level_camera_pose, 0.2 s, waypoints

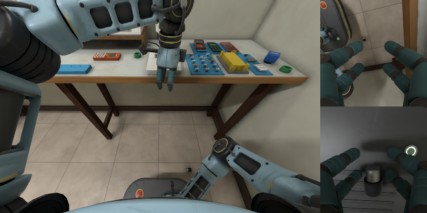R 63 793 -11, -2 98 18, 100 0 7, 36, tips 18 -26 131, 19 26 131, -19 25 131, -19 -26 131. L 24 249 322, -2 100 1, 22 0 97, 28, tips 19 22 131, 19 -22 131, -19 -22 131, -19 23 131. Base. Head 0 50. Camera 1064, 0 77 64, 100 0 0
R516698247498598518600500507036t500500500i500500500m500500500r500500500 L506562330498600501522500597028t500500500i500500500m500500500r500500500 B500500500 E500500

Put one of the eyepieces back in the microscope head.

R516699247499598518600500508036i500501500 L506562331m500499500r500501500 E499500
